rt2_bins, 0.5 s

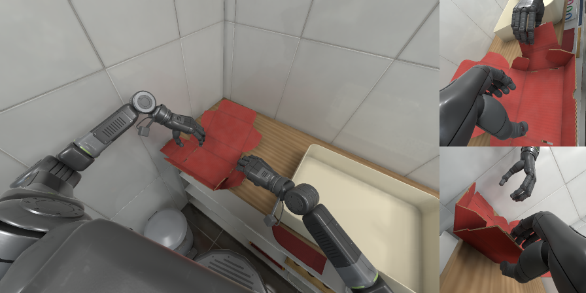R 409 72 890, 41 43 -80, 17 83 53, 36, tips 15 21 124, 21 72 126, 4 73 126, -12 73 122, -27 75 109. L 424 298 941, 5 -11 -99, -38 92 -13, 60, tips 15 -10 124, 21 -84 125, 4 -84 125, -12 -85 122, -27 -87 109. Base. Head 22 50. Camera 65 31 1449, 59 24 -77, 38 -93 0

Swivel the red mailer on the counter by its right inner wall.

0 128 128 128 128 128 128 204 128 134 129 128 119 128 128 119 128 128 118 128 128 121 128 128 128 128 128 128 128 96 128 128 128 128 128 128 128 128 128 128 128 128 128 128 128 128 128 128 128 128
